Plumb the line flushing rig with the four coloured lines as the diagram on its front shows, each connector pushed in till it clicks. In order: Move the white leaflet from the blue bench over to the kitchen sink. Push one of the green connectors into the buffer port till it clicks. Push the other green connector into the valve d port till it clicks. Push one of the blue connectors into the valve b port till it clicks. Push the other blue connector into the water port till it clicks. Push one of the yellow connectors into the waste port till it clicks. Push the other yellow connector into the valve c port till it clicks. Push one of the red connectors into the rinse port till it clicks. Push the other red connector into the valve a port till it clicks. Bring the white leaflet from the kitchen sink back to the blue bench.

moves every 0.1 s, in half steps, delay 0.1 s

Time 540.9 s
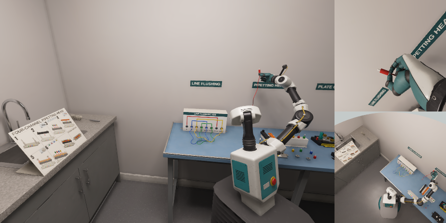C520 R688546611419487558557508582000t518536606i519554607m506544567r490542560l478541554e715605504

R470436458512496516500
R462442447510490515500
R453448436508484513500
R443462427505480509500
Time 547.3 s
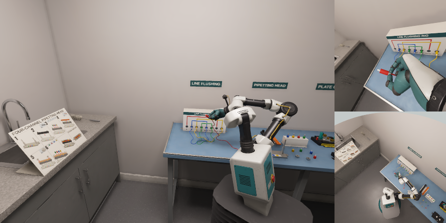C520 R576621545419557487497519598000t517537607i519554608m506544567r490542560l479540554e693593512

hold
hold
hold
hold
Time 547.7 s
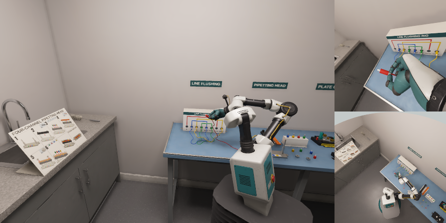C520 R576621545419557487497519598000t517537607i519554608m506544567r490542560l479540554e693593512

hold
hold
hold
hold
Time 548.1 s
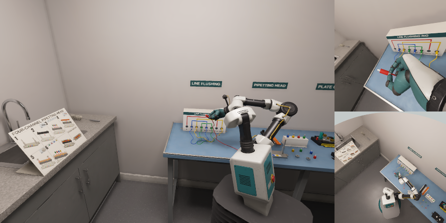C520 R576621545419557487497519598000t517537607i519554608m506544567r490542560l479540554e693593512

hold
hold
hold
R502496502500504500500
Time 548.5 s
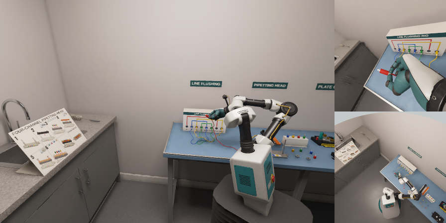C520 R576621545419557487497519598000t517537607i519554608m506544567r490542560l479540554e693593512

R505498507500506498500
R512506512497512495500
R520516517495516491500
R530528525492524485500
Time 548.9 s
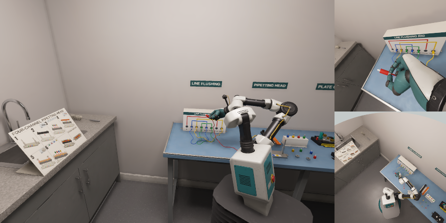C520 R577622548419559491504521598000t517537607i519554608m506544567r490542560l479540554e693593511

R539538533489530478500
R548548540486538475500
R554554545482544473500i501496498
R555556547482548475500t501504498
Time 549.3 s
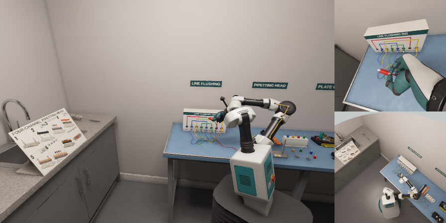C520 R587632556428570503530527592000t517537607i519554608m506544567r490542560l479540554e691592513

R555554549482550475500t501505498i501495498m500501499r500500499l500500499
R553554549481552479500i501495497m500501498r500501498l500501498
R547552548483552481500t501506497i501494497m500500497
R539552549486550486500m500500497r500501498l500501498
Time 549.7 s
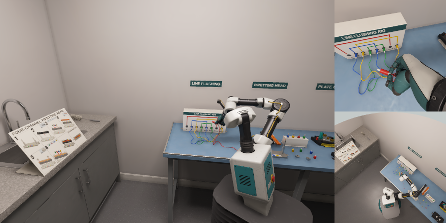C520 R598644567444581515564531571000t518537606i519553608m506545565r490542558l478541553e685590518

R531548547487548492500r500501498
R525546545486548496500t500505498i500495498
R523546544486548498500t500503498i500497498m500500501r499500500
R519546544488546500500t500503499m500500502r500499502l501499502
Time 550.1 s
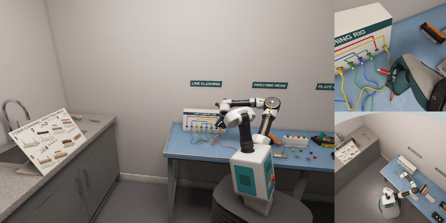C520 R606656580457587525587533537000t517537607i519553608m506544563r490543556l478542551e675590529

R518544541490544500500m500500503r500499503
R514542537491542503500m500500503r500499503l501499503
R511540532491540505500
R508538526493536505500
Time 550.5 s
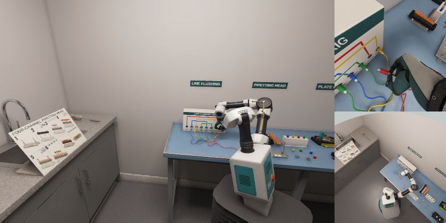C520 R609666588464588530593536506000t517537607i519554608m506544566r490542560l479540554e669594536

R507534519493532505500
R506530515495526505500
R504524511495522505500
R505516507497516504500
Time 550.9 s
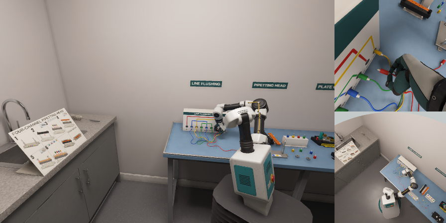C520 R610673592467588533591539488000t517537607i519554608m506544567r490542560l479540554e666596540

R504508503498512502500
R504502501498508500500
R504498501500506500500
hold
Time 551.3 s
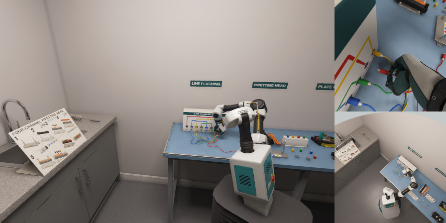C520 R611675593469589534590539479000t517537607i519554608m506544567r490542560l479540554e665598542

hold
hold
hold
hold
R500498498
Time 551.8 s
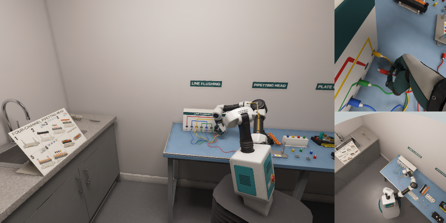C520 R611675594469588535589540479000t517537607i519554608m506544567r490542560l479540554e665598542

hold
hold
hold
R500496502
R501496506500498498500
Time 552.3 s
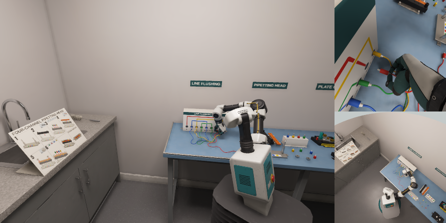C520 R611676594469588535589540479000t517537607i519554608m506544567r490542560l479540554e665598542

R502496514502496498500
R505496521504496499500
R504496523504498499500
R505498521505498497500
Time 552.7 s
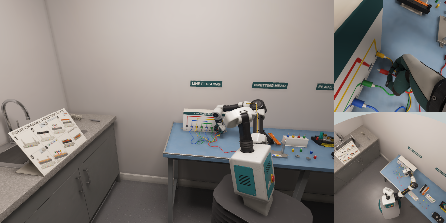C520 R612675597469588535590539481000t517537607i519554608m506544567r490542560l479540554e664598543

R503496519
R502496514
R502496511
R503496509m500500501
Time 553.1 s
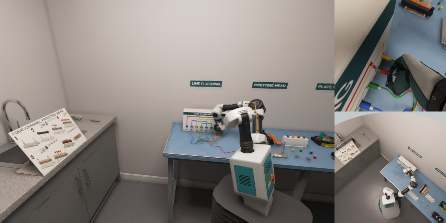C520 R612675601470588537591538483000t517537607i519554608m506544567r490542560l479540554e662598543

R501496504504500501500
R502498502508502499500t501504498i501496498
R502498502516504499500i501495498m500500499r500500499l500500499
R500498502521508497500t501505498m500500498r500500498
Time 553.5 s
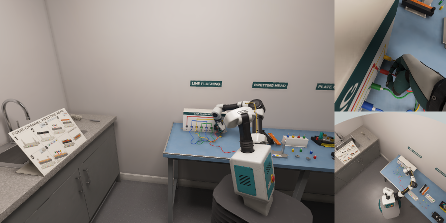C520 R613676603471587540591538483000t517537607i519554608m507544567r490542560l479540554e662598543

R500498502519508497500i501494497m500500497l500501498
R500498502514506498500t501506497r500501498
Rm500501498r500501498l500501498
R500496502504500501500r500501498
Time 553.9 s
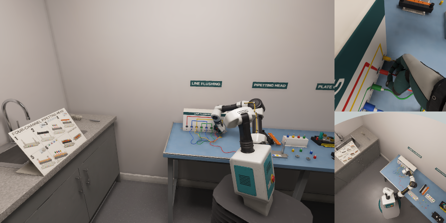C520 R613676603475582551591539483000t517537607i519553608m507544564r490542558l478541552e660597543

Rm500501499
hold
hold
R499496504504500501500
R499496506506500499500
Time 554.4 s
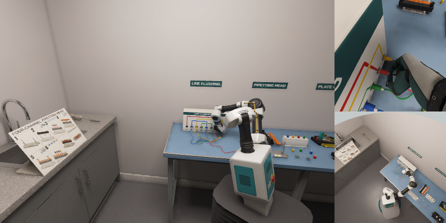C520 R613676603475582552591539483000t517537606i519553608m507545563r490543556l478542551e660596543

R500496512506500499500
R499496516504500499500
R501496518
R501496520
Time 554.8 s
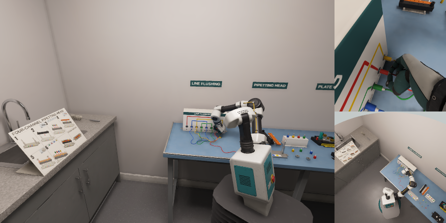C520 R613676604476581554591538484000t517538606i519554608m507545563r490543556l478542551e659596543

hold
hold
hold
R501494504
R500494500
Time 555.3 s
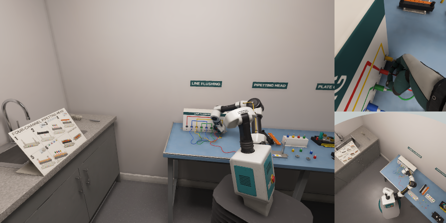C520 R613676605476581554591538483000t517538606i519554608m507545563r490543556l478542551e658596543

R499496494
R498494489
R498494488
hold
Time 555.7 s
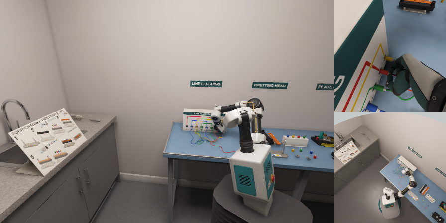C520 R613676605476580555591538484000t517537606i519554608m507545563r490543556l478542551e659596543

R499496492
hold
hold
R501496496
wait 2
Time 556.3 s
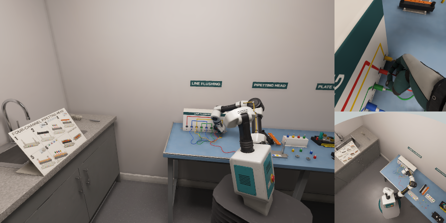C520 R613676605476580554591538485000t518538606i519553608m507545563r490543556l478542551e659596542

hold
R500496498
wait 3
Rm500500499
R499496496t500504498i501496497m500499501
R499496494t500500499i500501499m500499505r500498503l501498502
R499498494t500496500i499507499m500499508r500497507l501497505
R499498494t500495500i499508499m500499509r500498506l500498505
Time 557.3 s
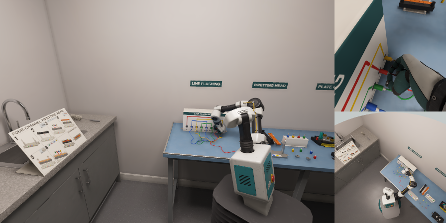C520 R613676604476580554591538484000t518537606i519555608m507544566r490542558l478540552e659596542

Rt500495501i499508500l500499504
R501496496t500497500i499506500r500500502l501499502
Ri499505501m500500502r500500502l501500502
Rr500500502
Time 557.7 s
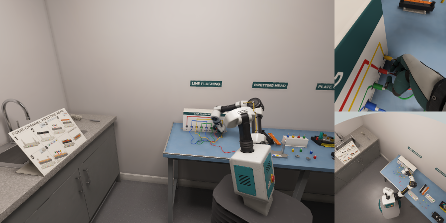C520 R612676604476580554591538485006t517532606i518562607m507543573r490540563l479538557e659595542

Rr500500502
Rl500500501
R501494494r500500501l500500501
R502488490
R503476482
R504464474i500501500
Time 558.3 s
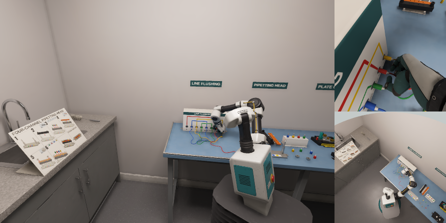C520 R612675603476580554591538485007t517532606i518564608m507543575r490540566l479539559e659595542

R503460470i500499500
R500466472i500498500
R499478482i500498500
R499488492i500498500
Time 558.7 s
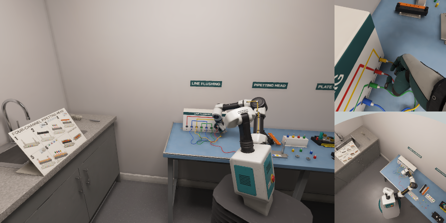C520 R613668598475580554591538485007t518532606i518563608m507543575r490540566l479539559e663592538

hold
hold
hold
R501496496 B498503494
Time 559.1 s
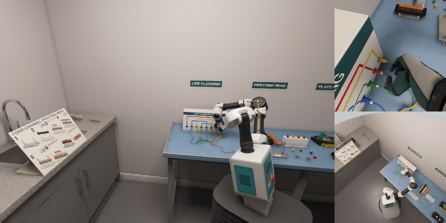C520 R613667598475580554591538485006t518532606i518562608m507543575r490540566l479539559e663592538

B495511480
B490522462
B487530447
B485533442
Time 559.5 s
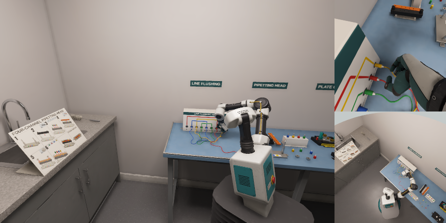C520 R623668592480581556590538478006t518532606i518562608m507543575r490540566l479539559e670592525

B486530447
B490522461
B495511479
hold
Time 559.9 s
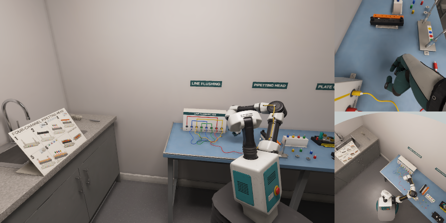C520 R641667577487580559586539466006t518532606i518562608m507543575r490540566l479539559e678593509

hold
hold
hold
hold
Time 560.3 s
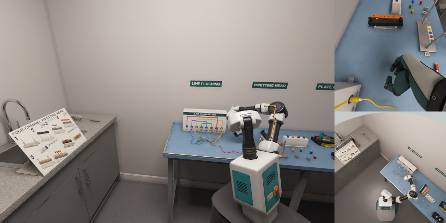C520 R642668579487581558586538465006t518532606i518562608m507543575r490540566l479539559e678593509

hold
hold
hold
hold
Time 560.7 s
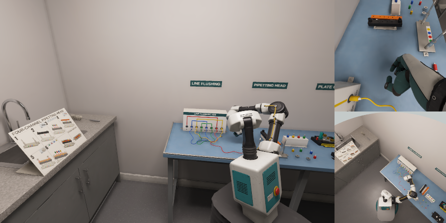C520 R642667578488580558586538465006t518532606i518562608m507543575r490540566l479539559e678592509

hold
R500496494500502500500t500497500i500503499
R498500492500504502500
R497504486498512504500i500502500
R499510476494520506500
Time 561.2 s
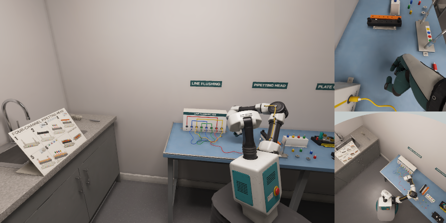C520 R642668577488580558585539464009t518530606i518564607m507543575r490540566l479539559e678592509

R498514466490530509500
R498520456489540511500
R497520448487548511500
R495522442484552509500
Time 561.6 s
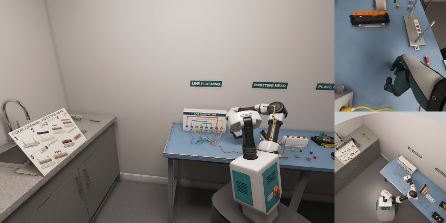C520 R642671571495583555573541446010t518529606i518565608m507543575r490540566l479539559e677593511

R495520440484554505500
R495516440482554503500
R495512440480554501500
R495508440480552499500
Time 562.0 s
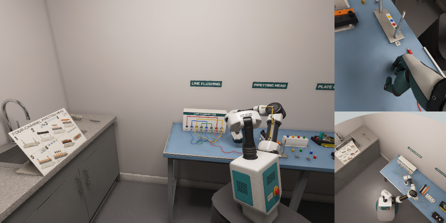C520 R641676559511589544545535418010t518529606i518565608m507543575r490540566l479539559e677596513

R492506438480552495500
R492502438479552491500
R491496440477550489500
R491492442475548487500
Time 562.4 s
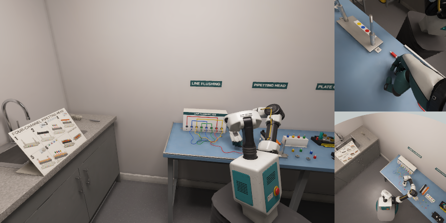C520 R641678546527593524511521403010t518529606i518565608m507543575r490540566l479539559e677599516

R491488448477544485500
R491486452477538485500
R492488462483528489500
R494490472487520491500
